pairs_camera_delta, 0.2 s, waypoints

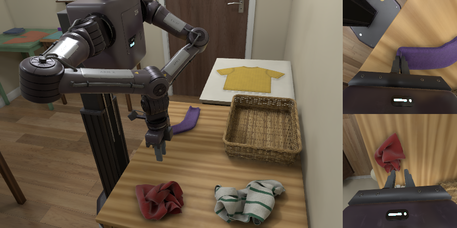R -35 138 949, 7 83 55, 30 -54 78, 24. L -54 88 1353, 18 80 56, 93 -32 16, 3. Base. Camera 820, -8 -84 -54

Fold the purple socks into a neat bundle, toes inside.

R: position x=-1 y=+0 z=-1 | L: position x=+5 y=+3 z=+4 rotation rx=+0.1 ry=+0.0 rz=-0.2 grip=-3 | base forward=+0 left=+0 turn_left=+0.0
